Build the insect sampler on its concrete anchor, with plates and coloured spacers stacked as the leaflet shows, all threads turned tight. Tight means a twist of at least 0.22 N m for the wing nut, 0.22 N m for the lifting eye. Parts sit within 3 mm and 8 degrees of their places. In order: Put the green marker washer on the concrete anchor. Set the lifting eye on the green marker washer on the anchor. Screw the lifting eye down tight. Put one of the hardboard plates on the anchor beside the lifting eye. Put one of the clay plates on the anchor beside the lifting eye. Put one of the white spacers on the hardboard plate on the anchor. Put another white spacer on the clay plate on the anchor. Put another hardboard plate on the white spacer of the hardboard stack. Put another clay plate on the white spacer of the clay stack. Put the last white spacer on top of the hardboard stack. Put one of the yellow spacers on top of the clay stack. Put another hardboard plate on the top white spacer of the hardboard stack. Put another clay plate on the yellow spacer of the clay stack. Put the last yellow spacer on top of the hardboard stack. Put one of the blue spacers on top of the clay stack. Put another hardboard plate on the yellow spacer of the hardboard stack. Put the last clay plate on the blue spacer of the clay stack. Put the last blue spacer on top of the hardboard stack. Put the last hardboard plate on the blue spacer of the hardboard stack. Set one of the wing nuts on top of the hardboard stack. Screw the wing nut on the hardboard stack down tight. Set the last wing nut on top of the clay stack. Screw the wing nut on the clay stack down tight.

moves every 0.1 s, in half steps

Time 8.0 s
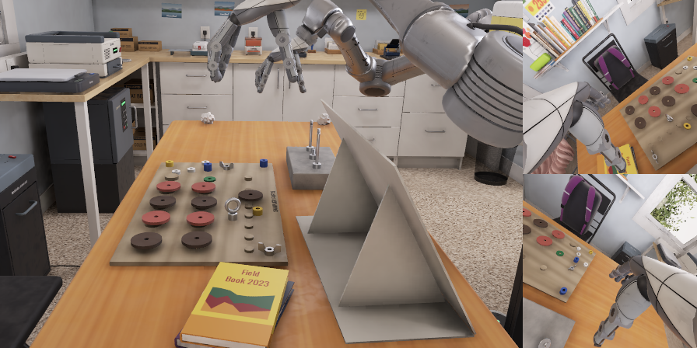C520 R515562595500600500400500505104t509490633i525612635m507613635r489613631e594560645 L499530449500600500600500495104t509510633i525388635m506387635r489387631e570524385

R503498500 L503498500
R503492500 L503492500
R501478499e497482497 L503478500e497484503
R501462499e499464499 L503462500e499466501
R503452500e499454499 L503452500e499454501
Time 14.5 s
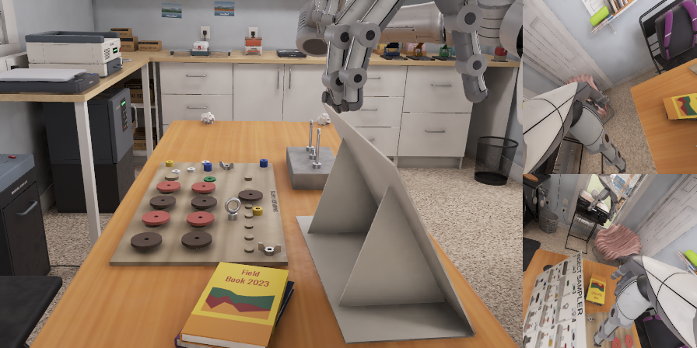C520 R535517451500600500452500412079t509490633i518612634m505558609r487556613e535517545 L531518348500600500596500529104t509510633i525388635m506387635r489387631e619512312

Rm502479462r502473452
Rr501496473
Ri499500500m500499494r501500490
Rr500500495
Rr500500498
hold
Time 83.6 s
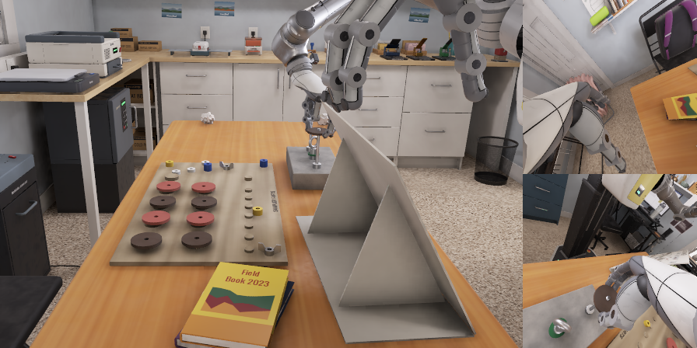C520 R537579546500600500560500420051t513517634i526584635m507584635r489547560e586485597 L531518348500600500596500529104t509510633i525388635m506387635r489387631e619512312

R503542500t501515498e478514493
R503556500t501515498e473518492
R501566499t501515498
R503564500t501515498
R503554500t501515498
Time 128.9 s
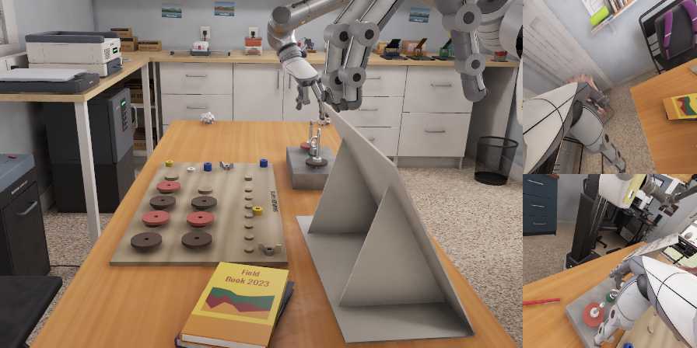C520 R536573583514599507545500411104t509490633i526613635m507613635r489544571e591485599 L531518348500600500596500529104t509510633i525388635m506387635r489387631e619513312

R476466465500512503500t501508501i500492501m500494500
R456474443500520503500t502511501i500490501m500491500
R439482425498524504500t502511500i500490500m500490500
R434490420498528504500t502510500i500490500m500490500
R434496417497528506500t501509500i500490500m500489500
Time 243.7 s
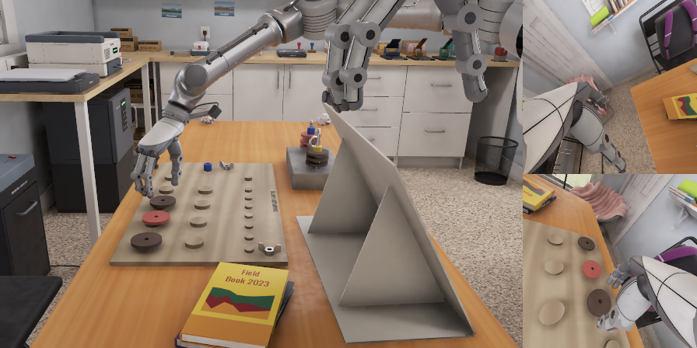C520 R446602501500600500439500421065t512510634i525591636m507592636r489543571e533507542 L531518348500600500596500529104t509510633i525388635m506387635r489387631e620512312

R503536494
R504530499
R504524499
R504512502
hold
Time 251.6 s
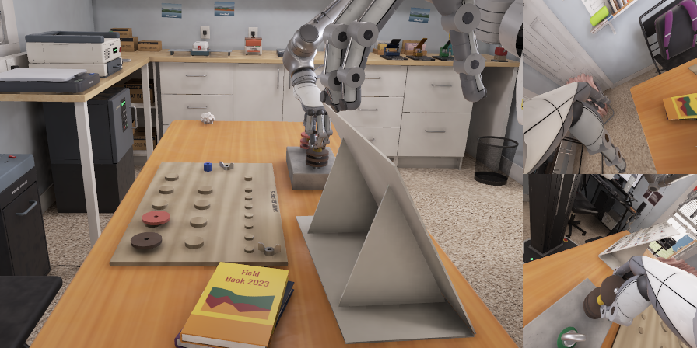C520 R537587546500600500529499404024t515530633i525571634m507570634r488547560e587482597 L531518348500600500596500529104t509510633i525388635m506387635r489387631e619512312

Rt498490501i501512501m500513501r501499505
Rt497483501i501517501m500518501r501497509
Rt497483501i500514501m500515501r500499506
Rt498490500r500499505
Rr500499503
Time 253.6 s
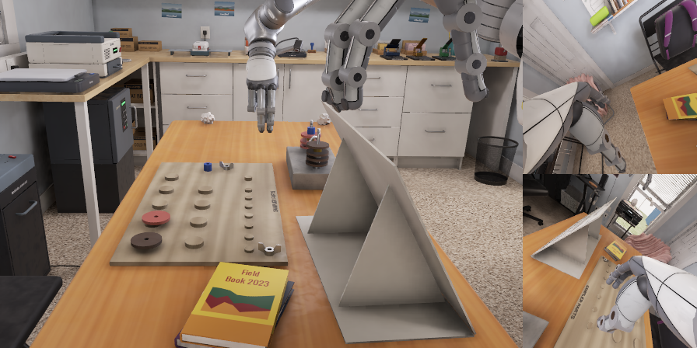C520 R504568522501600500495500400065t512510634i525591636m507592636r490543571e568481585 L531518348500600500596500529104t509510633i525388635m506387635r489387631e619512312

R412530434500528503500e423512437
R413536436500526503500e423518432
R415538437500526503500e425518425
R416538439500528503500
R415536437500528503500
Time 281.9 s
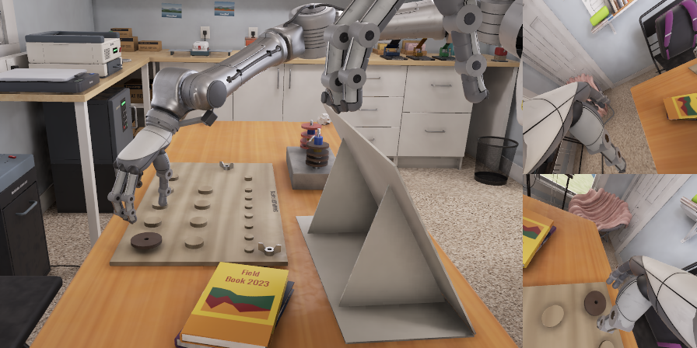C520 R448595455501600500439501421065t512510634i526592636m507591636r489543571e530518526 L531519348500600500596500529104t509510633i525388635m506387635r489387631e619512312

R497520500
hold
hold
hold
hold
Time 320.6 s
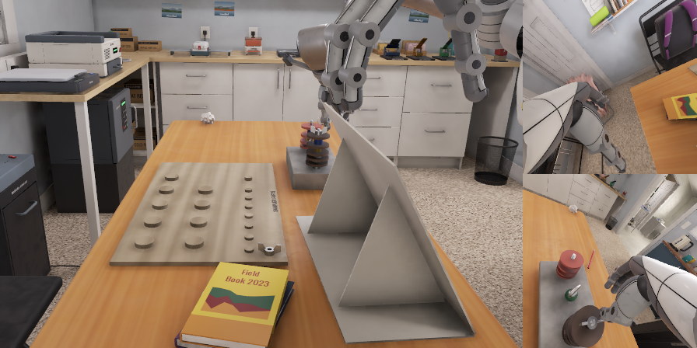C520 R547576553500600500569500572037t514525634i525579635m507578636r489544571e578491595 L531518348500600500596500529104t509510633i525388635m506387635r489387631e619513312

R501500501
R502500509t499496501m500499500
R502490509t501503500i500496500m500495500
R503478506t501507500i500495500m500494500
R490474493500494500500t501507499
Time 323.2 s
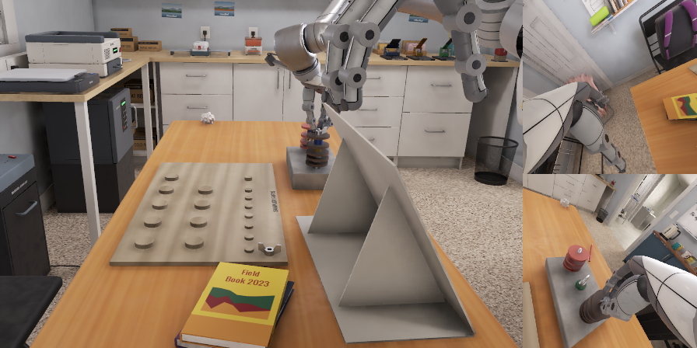C520 R537576547500600500580500559016t516534634i525566635m507566636r489543571e570495590 L531518348500600500596500529104t509510633i525388635m506387635r489387631e619513312

R504498502500538500500
R504498502500538500500
R503498500500540500500m500500499
R503498500500540500500t500502499
R504500502500538500500
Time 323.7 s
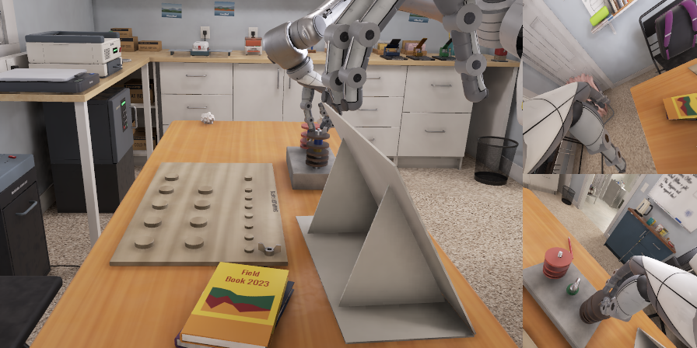C520 R537576547500600500596500528017t516533635i525566635m507568635r489543571e572494591 L531518348500600500596500529104t509510633i525388635m506387635r489387631e619513312

R504498502500538500500t500502499
R506498500500538500500t501503500
R504498502499538499500m500499500
R504498502499540499500
R504498502500540500500t501504499m500498500
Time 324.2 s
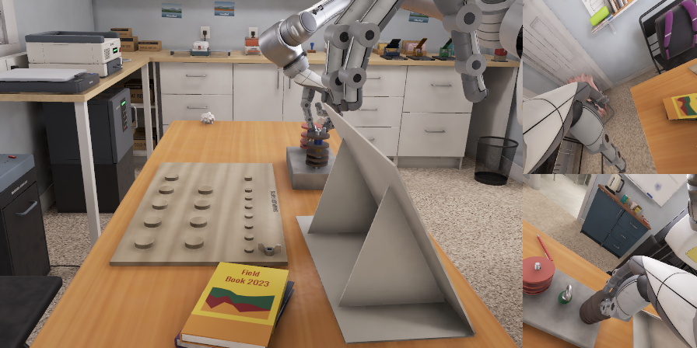C520 R538576547500600500600500493018t516533635i525566635m507568635r489543571e575492593 L531518348500600500596500529104t509510633i525388635m506387635r489387631e619513312

R504498502500538500500t501504499
R506498500499538501500t501505499
R506498500499538501500
R504498502500538500500
R504498502500540500500
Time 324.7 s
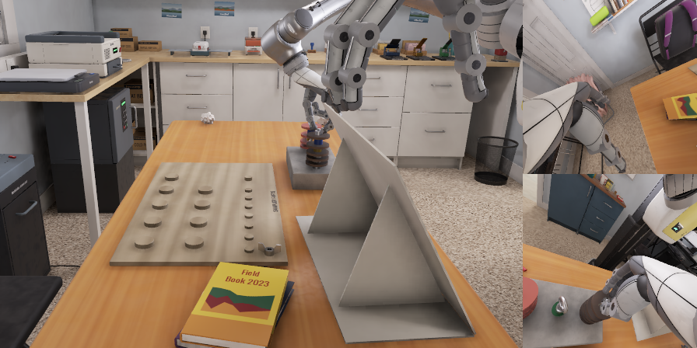C520 R538576547500600500592500460017t516533635i525566635m507567636r489543571e579490595 L531518348500600500596500529104t509510633i525388635m506387635r489387631e619513312

R506498500500540500500t501506498m500498499
R506498500500538500500
R506498500499538501500
R506498500499540501500
R506498500500540500500
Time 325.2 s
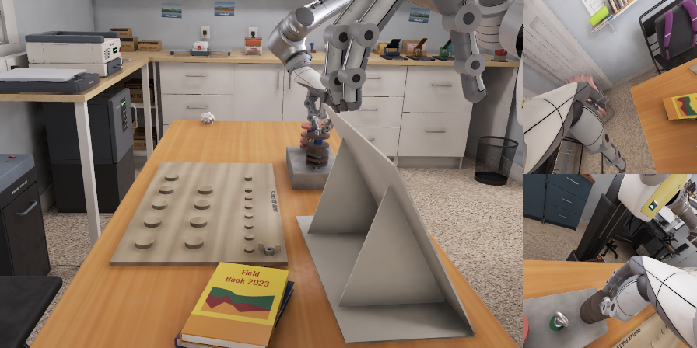C520 R538576547500600500572500430017t516534634i525566635m507568636r489543571e586486597 L531518348500600500596500529104t509510633i525388635m506387635r489387631e619513312

R507498499500538500500t501506499m499497499
R506498500500538500500
R507498499500540500500t501507499
R506498500500540500500t501507498
R507498499499538501500m500496498
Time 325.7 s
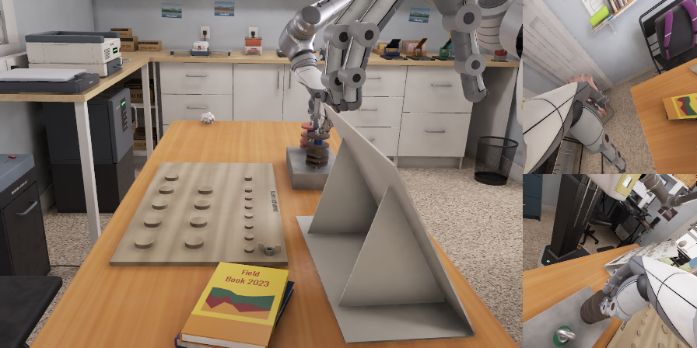C520 R539576546500600500543500410017t516534635i525566635m507568636r489543571e592482599 L531518348500600500596500529104t509510633i525388635m506387635r489387631e619513312

R507498499499538501500t501507498
R507498499500540500500m500495498
R507498499500538500500t501508498
R507498499500524500500m499494498
hold
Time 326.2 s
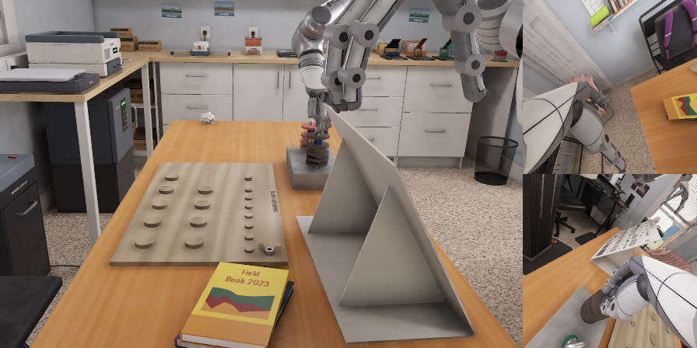C520 R539576546500600500515500401018t516533634i525566635m508568636r489543571e598478600 L531518348500600500596500529104t509510633i525388635m506387635r489387631e619513312

Rt502509498
Rm499493498
R507498499500504500500
R507498499500516500500
R507498499500524500500t502510498m498492498
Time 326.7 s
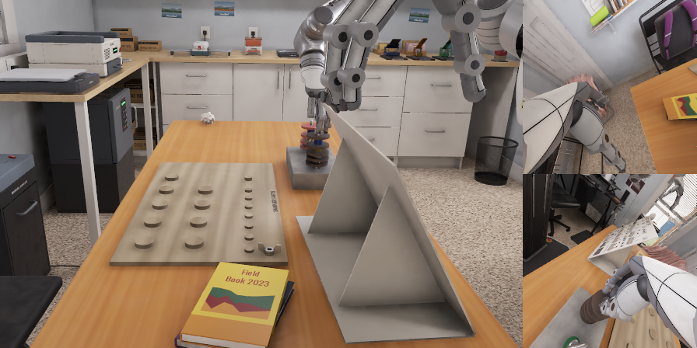C520 R539576546500600500507500400018t516533635i525566635m507568636r489543571e599477600 L531518348500600500596500529104t509510633i525388635m506387635r489387631e619513312

R507498499501520501500m498492497
hold
Rt502510497
hold
R506498500500504500500t502511497m500491496
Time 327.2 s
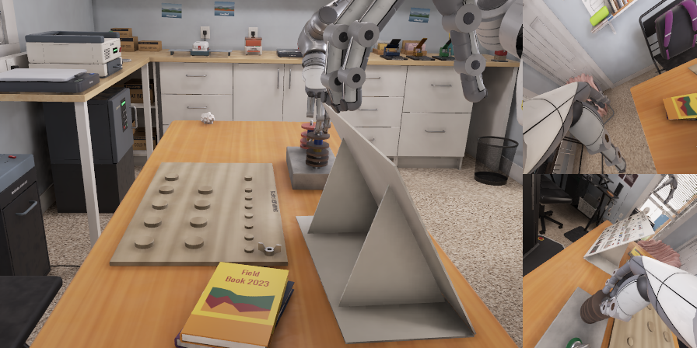C520 R539576546500600500502500400017t516533635i525566635m506568636r489543571e600476600 L531518348500600500596500529104t509510633i525388635m506387635r489387631e619513312

R506498500500516500500
R504498499500530500500
R506498497500538500500t502511497
R506498497500538500500m499490496
R507498499500526500500
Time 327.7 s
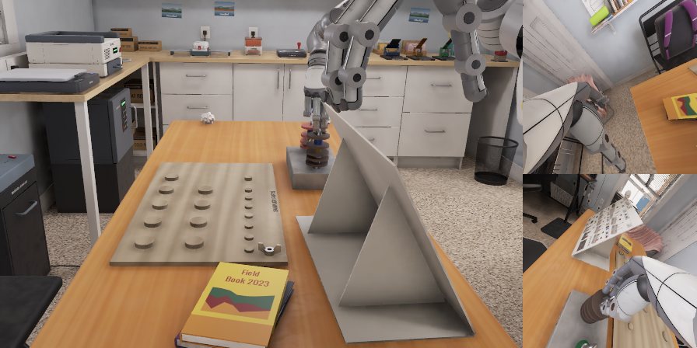C520 R539576546500600500476500403018t516533635i525566635m507568636r489543571e604473599 L531518348500600500596500529104t509510633i525388635m506387635r489387631e619513312

Rt502512497e508502503
Rm498489495
hold
Rt502513496m498488495
hold
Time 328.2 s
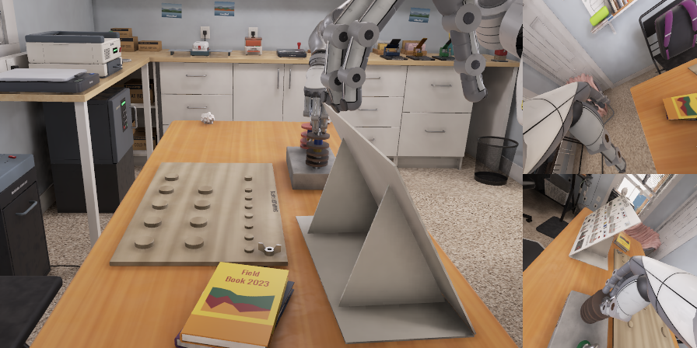C520 R539576546500600500475500403018t516533635i525566635m507568636r489543571e605473600 L531518348500600500596500529104t509510633i525388635m506387635r489387631e619513312

R506498500500500500500
R506498500500488500500
R506498500500472500500t503513496m499487495
R506498500500464500500
R506494500501464501500m500488495
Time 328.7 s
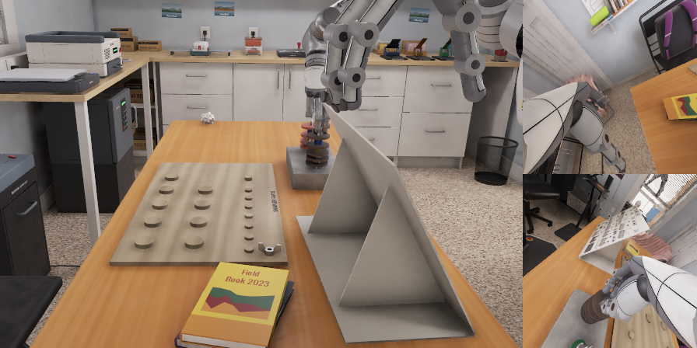C520 R539576546500600499495499400014t516536634i525566635m506565635r489543571e602475600 L531518348500600500596500529104t509510633i525388635m506387635r489387631e619513312

R501482499501478501500
R496466493t502509497i500502500m500493496
R477454475t501504498i500506500m500499497
R456456456500500500500t499496500m500502498
R436474439501498499500t498488503m500511503
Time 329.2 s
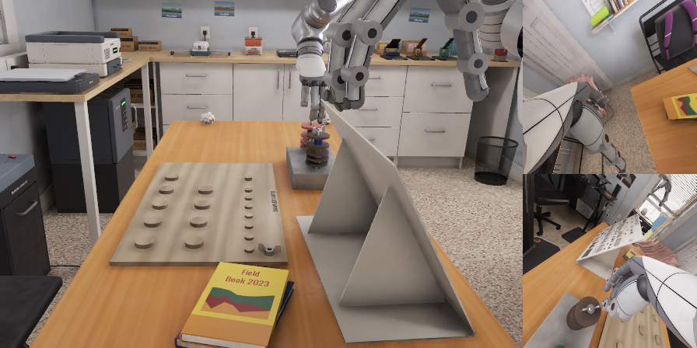C520 R533568540500600500502500400012t517539632i525572635m506563632r489543571e599477600 L531518348500600500596500529104t509510633i525388635m506387635r489387631e619513312

R425488430500496500500t498489503m500510504
R424494426t499492502m500508503
R425494425499498501500
R427494423
R428496422500498503500
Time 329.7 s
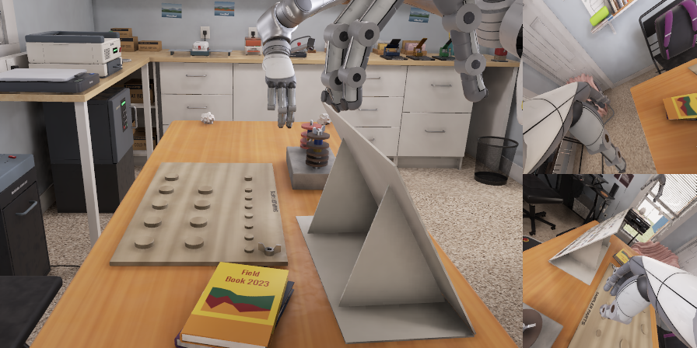C520 R513567521501600500504500400026t515530634i525572635m506572635r489543571e578489594 L531518348500600500596500529104t509510633i525388635m506387635r489387631e619513312

R434504417500496503500e416536453
R441510413
R450514407501496501500
R461520405
R474528401500498503500
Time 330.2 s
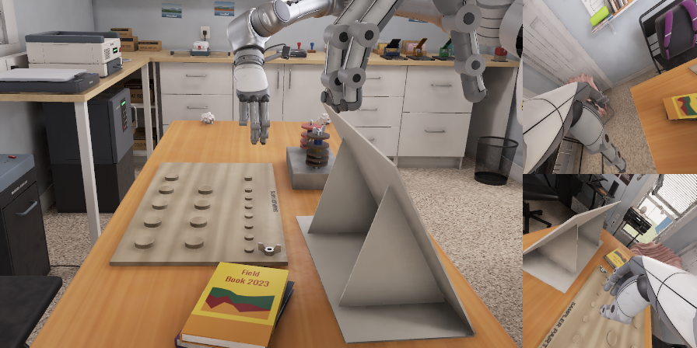C520 R499571497501600501507501400026t515529634i525572635m506572635r489543571e558498580 L531518348500600500596500529104t509510633i525388635m506387635r489387631e619513312

R484534400498498504500
R497540402e449530441
R505544403499498501500
R512546404499496501500
R517548406
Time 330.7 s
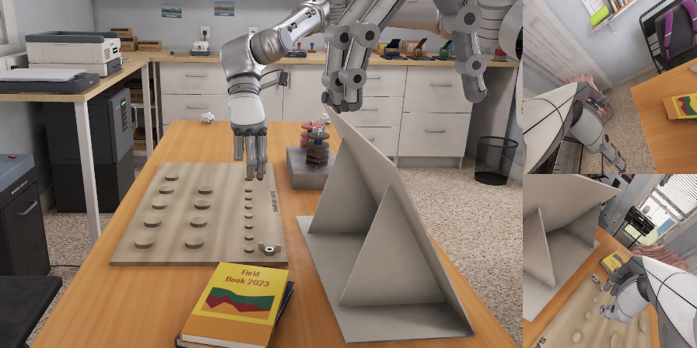C520 R499582472501600500510500400026t515529634i525572635m506572635r489543571e545507565 L531518348500600500596500529104t509510633i525388635m506387635r489387631e619513312

R519550406500498503500
R519550409499498501500e463532431
R517550419499498501500e469532434
R515550434
R510546461
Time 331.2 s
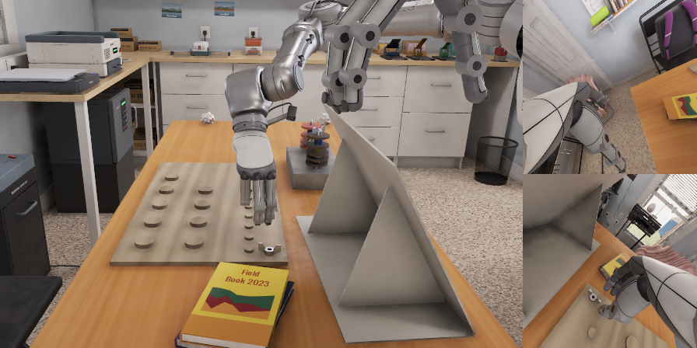C520 R502595451501600501511500401026t515529634i525572635m506572635r489543571e536515549 L531519348500600500596500529104t509510633i525388635m506387635r489387631e619513312

R505534485
R503518500
R504506502499498501500
hold
hold
hold
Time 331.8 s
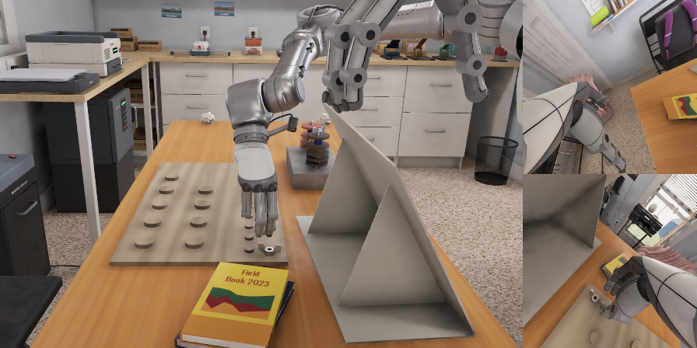C520 R503599450500600500512500401026t515529634i525572635m506572635r489543571e536518547 L531518348500600500596500529104t509510633i525388635m506387635r489387631e619513312

hold
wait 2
R509508498
R513520493
R516528491
R514530492
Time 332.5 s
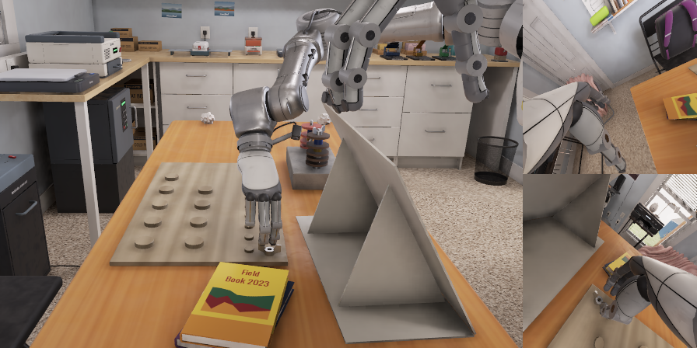C520 R505603448500600500512500401026t515529634i525572635m506572635r489543571e536521546 L531518348500600500596500529104t509510633i525388635m506387635r489387631e619513312

R513530496
R507526499
R503522500
R503518500
hold
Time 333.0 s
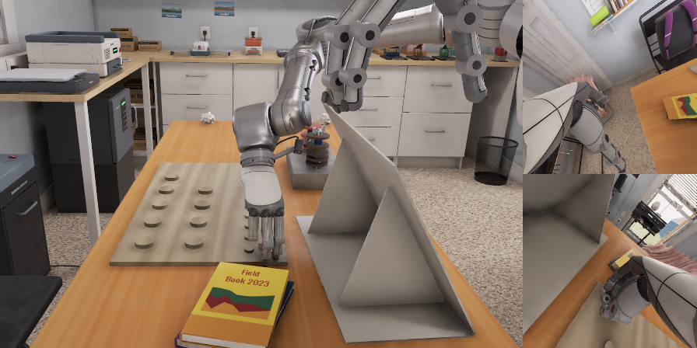C520 R506609448500600500512500401027t515529634i525572635m506572635r489543571e536525545 L531518348500600500596500529104t509510633i525388635m506387635r489387631e619513312

hold
hold
Rt501504500i500497500m500497500
Rt501506500i500495500m500495500
Ri500495500
Rt501506500i500495500m500495500
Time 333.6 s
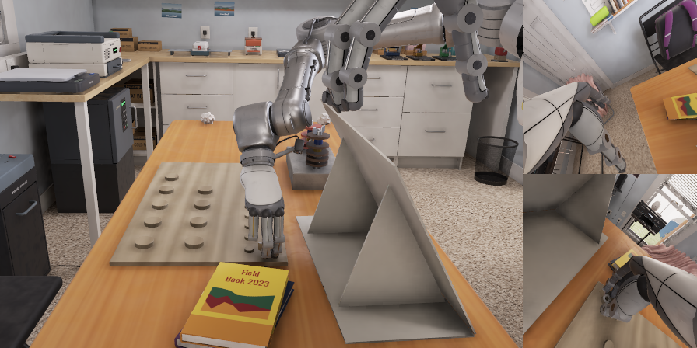C520 R506609448500600500512500401019t515532635i525567635m506568635r489543571e536525545 L531518348500600500596500529104t509510633i525388635m506387635r489387631e619513312

Rt501506500i500495500m500495500
Rt501507499i500495500m500495500
Rt501508499i500495500m500495500
Rt501506499i500494500m500495500
Rt501503500i500500499m500498500
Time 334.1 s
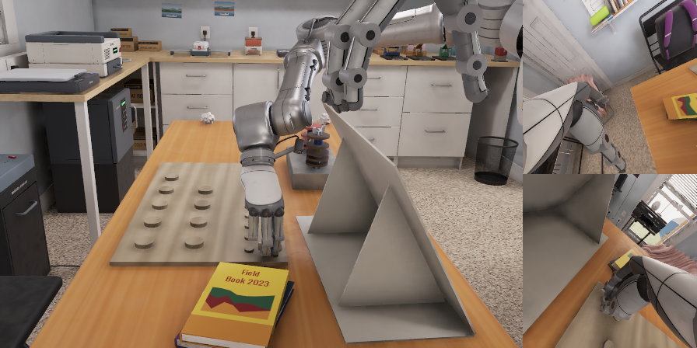C520 R506609448500600500512500401011t516534635i526562636m506561636r489543571e536525545 L531518348500600500596500529104t509510633i525388635m506387635r489387631e619513312

Rt501507498i499497499m500499499
Rt501511497i499496498m500498498r500500497
Rt501511497
Rt501511497i499495498m500497498r500500497
Rt501510497m500497499r500500497
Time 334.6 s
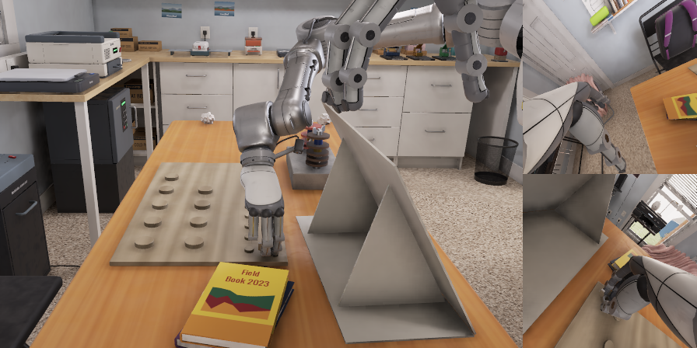C520 R506609448500600500512500401009t516535635i526562636m506561635r489543568e536525545 L531518348500600500596500529104t509510633i525388635m506387635r489387631e619513312

Rt501510497r500500497
Rt501510497r500500497
Rt501510497r500501497
R503496500
R503484500
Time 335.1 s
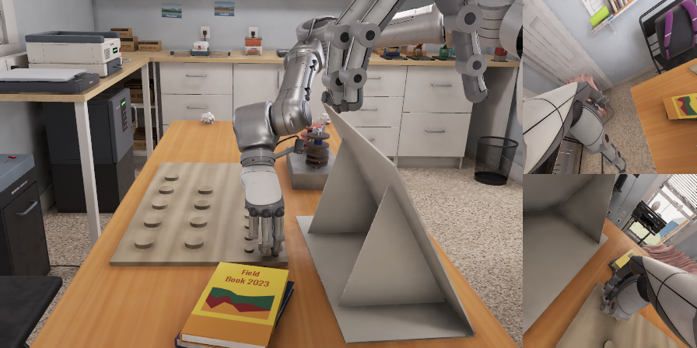C520 R506609448500600500512500401009t516536634i526562636m507561635r489544563e536525545 L531518348500600500596500529104t509510633i525388635m506387635r489387631e619513312

R501462501t501509498i499494499r500501498e497476503
R503440503
R501418501
R503402500
R503392503
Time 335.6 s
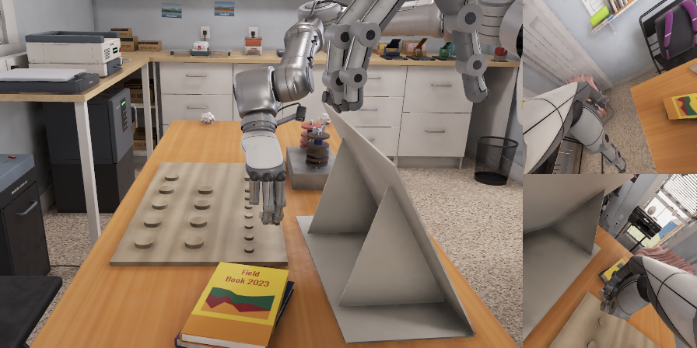C520 R506590448500600500512500401009t516536635i526562636m507561635r489545562e536515548 L531518348500600500596500529104t509510633i525388635m506387635r489387631e619512312

R501390507500502500500e502438514
R507406529501506499500
R514430563501510499500
R522458591500512500500
R524476606499514499500
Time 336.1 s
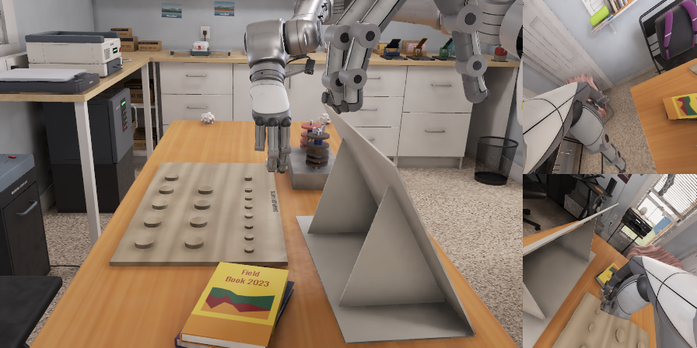C520 R509571462499600500504500400009t516536635i526562636m507561635r489545562e542502561 L531518348500600500596500529104t509510633i525388635m506387635r489387631e619513312

R525484610499516499500e562472585
R524486609501516499500e565466576
R524486609501516499500
R524490609501514499500
R524490609501514499500
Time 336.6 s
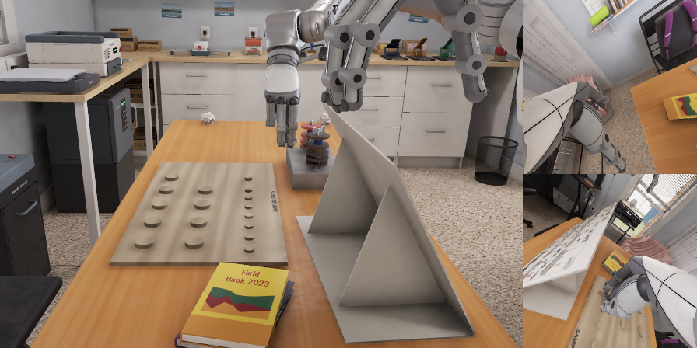C520 R514568490499600500490500400009t516536635i526562636m507561635r489545562e561493583 L531518348500600500596500529104t509510633i525388635m506387635r489387631e619513312

R524490609500516497500t501509498i498493497r500501500
R524492609501516499500
R524494609501516499500
R525494607501516499500
R525496607500516500500
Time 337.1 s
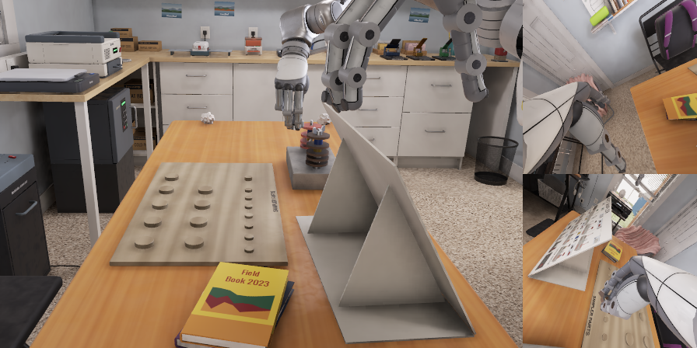C520 R520567518499600500476500403009t516536635i526562636m507561635r489546562e583484596 L531518348500600500596500529104t509510633i525388635m506387635r489387631e619513312

R524498609500516500500
R523498607501516499500
R524500609501514499500t501509497i499495498m500498499
R525502607501514499500t501510497i499494498
R525502607501516499500t501509497
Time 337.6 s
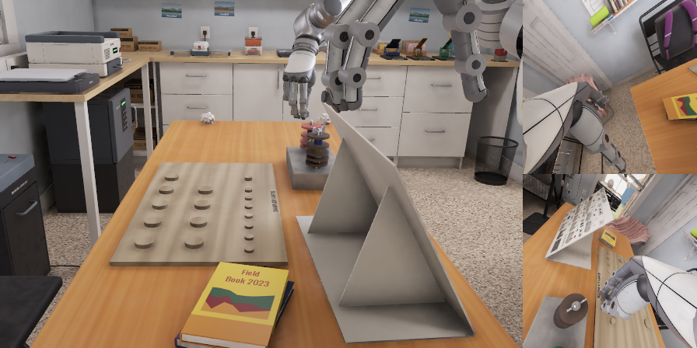C520 R526567547499600500463499407009t516536635i526562636m507561635r489546562e603475600 L531518348500600500596500529104t509510633i525388635m506387635r489387631e619513312

R524502606501516499500t501509498
R524502606501516499500t501507498
R525502607501516499500t501508498e539494504
R524502603501514499500t501508498r500499501
R522502594501514499500t501507498i498495498
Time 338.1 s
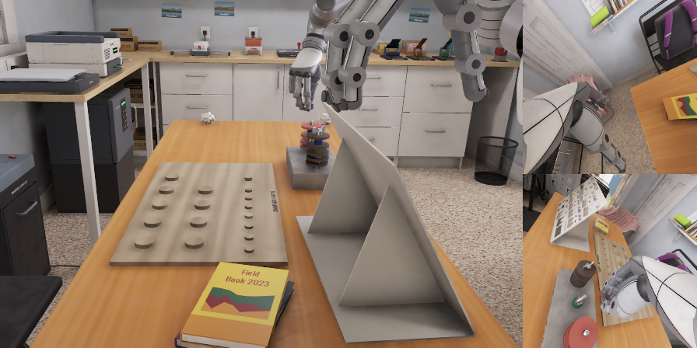C520 R532568574500600500450499413009t516536635i526562636m507561635r489546562e615472601 L531518348500600500596500529104t509510633i525388635m506387635r489387631e619513312

R520502577501512499500t501507498r500499502
R513500553t501507498m500499499
R507498529501504501500m500499500
R505498512
hold
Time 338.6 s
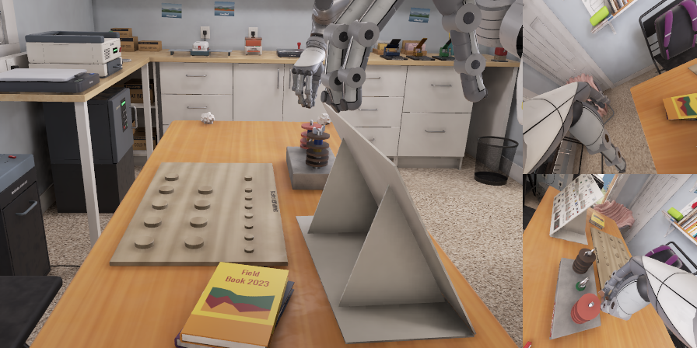C520 R534568584499600500446500416009t516536635i526562636m507561636r489545564e618471601 L531518348500600500596500529104t509510633i525388635m506387635r489387631e619513312

R501496499501500499500
hold
R501498499
hold
hold
hold
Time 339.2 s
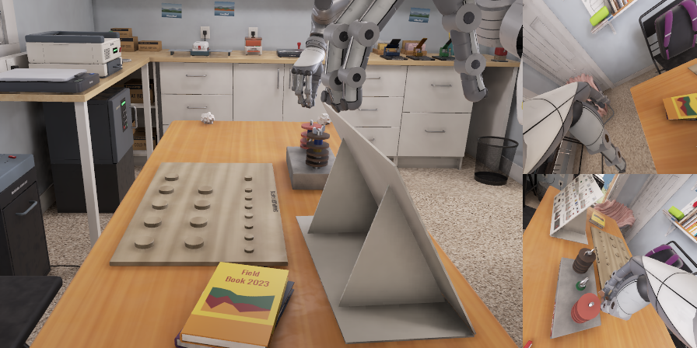C520 R534568584500600500446500416009t516536635i526562636m507561636r489545564e618471601 L531518348500600500596500529104t509510633i525388635m506387635r489387631e619513312

R510510496
R516522494
R514526495
R511524498
R507522499
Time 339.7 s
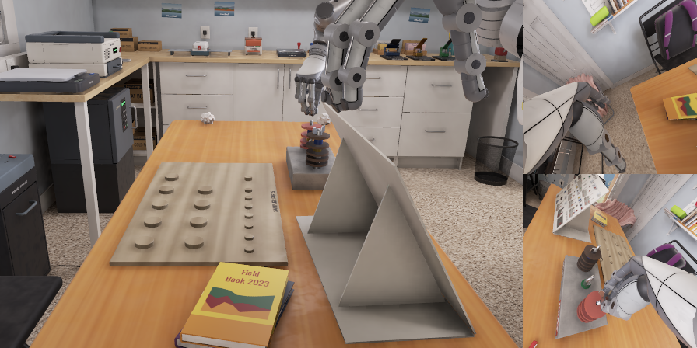C520 R536574584500600500446500416009t516536635i526562636m507561636r489545564e617472601 L531518348500600500596500529104t509510633i525388635m506387635r489387631e619513312

R503520497
R503514497
R503510500t500506499m500497499r500500501
R503506500
R501506499t500507499m500498499
